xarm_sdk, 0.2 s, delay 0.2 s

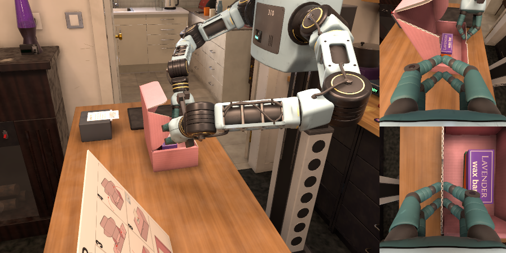R 392 4 56, -1 47 -88, 100 3 0, 0, tips 18 -7 130, 19 6 130, -19 5 130, -19 -7 130. L 468 208 148, 9 -80 -59, -99 -11 0, 0, tips 18 5 130, 19 -8 130, -19 -7 130, -19 6 130. Base. Camera 624 974 570, -22 -86 -45, -97 24 1
right.set_servo_cartesian([391.8, 4.1, 56.1, -179.8, -27.9, 91.4])
right.set_gripper_position(0)
right.move_thumb(18.0, -6.8, 129.6)
right.move_index(18.6, 5.6, 129.9)
right.move_middle(-18.6, 5.2, 130.0)
right.move_ring(-18.6, -7.1, 130.3)
left.set_servo_cartesian([468.3, 208.0, 147.5, 179.9, -54.1, -83.3])
left.set_gripper_position(0)
left.move_thumb(18.4, 5.2, 130.2)
left.move_index(18.6, -7.9, 130.5)
left.move_middle(-18.6, -6.8, 130.4)
left.move_ring(-18.6, 6.2, 130.4)
base.move(0.0, 0.0, 0.0)

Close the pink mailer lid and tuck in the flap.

right.set_servo_cartesian([391.4, 4.0, 56.5, -179.8, -28.0, 91.5])
right.move_thumb(18.0, 11.2, 119.6)
right.move_index(18.6, -24.4, 109.9)
right.move_middle(-18.6, -24.8, 109.0)
right.move_ring(-18.6, 24.9, 108.3)
left.set_servo_cartesian([488.1, 215.6, 154.1, 180.2, -50.0, -85.9])
left.move_thumb(18.4, 2.9, 129.1)
left.move_index(18.6, -4.3, 128.9)
left.move_middle(-18.6, -3.2, 128.8)
left.move_ring(-18.6, 2.8, 128.8)
base.move(0.0, -0.1, 0.0)
